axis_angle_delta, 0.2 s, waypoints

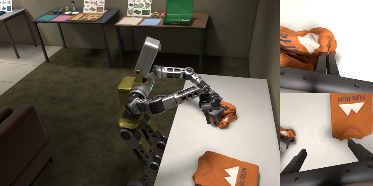R 544 -201 1114, 25 0 -97, 0 -100 0, 110. L 606 103 810, 24 -19 -95, -61 -79 1, 5. Base. Camera 573 -1414 2133, -30 77 -57, 95 31 -9

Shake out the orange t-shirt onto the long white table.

right position: 0.0 0.0 0.0
left position: -0.4 0.5 4.5; rotation: -0.50 -0.41 0.76 3.3; gripper: 0.0
base: 0.0 0.0 0.0
